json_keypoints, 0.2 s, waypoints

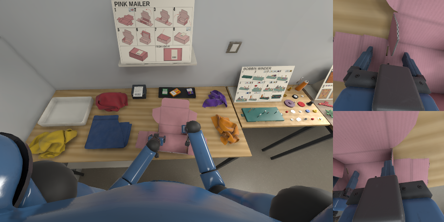R 496 -99 94, 37 3 -93, 6 -100 -1, 0. L 458 101 21, 58 -1 -81, -1 -100 0, 86. Base. Camera 93 5 919, 56 5 -83, 9 -100 0
{"right": {"points": [451.7, -102.6, 205.2, 495.1, -89.4, 93.6, 496.2, -109.3, 93.5]}, "left": {"points": [388.5, 102.6, 118.1, 457.7, 48.3, 20.8, 459.1, 154.3, 20.4]}, "base": [0.0, 0.0, 0.000]}

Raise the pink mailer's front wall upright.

{"right": {"points": [451.4, -104.1, 187.7, 491.8, -90.3, 75.0, 492.9, -111.5, 74.8]}, "left": {"points": [383.9, 108.1, 102.1, 454.3, 54.5, 5.0, 455.1, 161.0, 5.2]}, "base": [0.1, -0.1, 0.000]}
